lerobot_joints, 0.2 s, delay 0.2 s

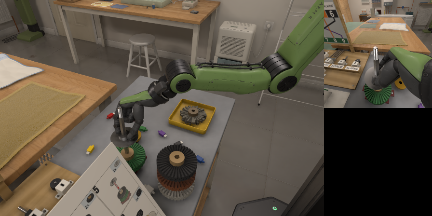R joints 14 7 87 -53 57, 622 -204 148, 39 40 -83, 71 -70 0, 15, tips 16 26 124, 15 69 125, 7 45 66, -10 42 58. Torso joints 852. Camera 604 251 594, -15 -76 -63, -98 21 -1
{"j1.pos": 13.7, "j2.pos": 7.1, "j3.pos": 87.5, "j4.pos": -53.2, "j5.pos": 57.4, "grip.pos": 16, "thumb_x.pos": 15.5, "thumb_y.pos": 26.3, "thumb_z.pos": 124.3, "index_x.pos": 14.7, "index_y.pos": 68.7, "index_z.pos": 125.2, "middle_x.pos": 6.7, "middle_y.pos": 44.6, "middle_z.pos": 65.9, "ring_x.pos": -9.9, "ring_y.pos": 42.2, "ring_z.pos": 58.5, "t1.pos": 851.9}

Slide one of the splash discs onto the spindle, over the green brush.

{"j1.pos": 13.9, "j2.pos": 6.4, "j3.pos": 74.7, "j4.pos": -40.3, "j5.pos": 55.5, "grip.pos": 0, "thumb_x.pos": 15.3, "thumb_y.pos": 32.4, "thumb_z.pos": 123.3, "index_x.pos": 15.7, "index_y.pos": 62.7, "index_z.pos": 124.2, "middle_x.pos": 6.6, "middle_y.pos": 44.6, "middle_z.pos": 65.3, "ring_x.pos": -9.9, "ring_y.pos": 42.2, "ring_z.pos": 57.7, "t1.pos": 852.0}
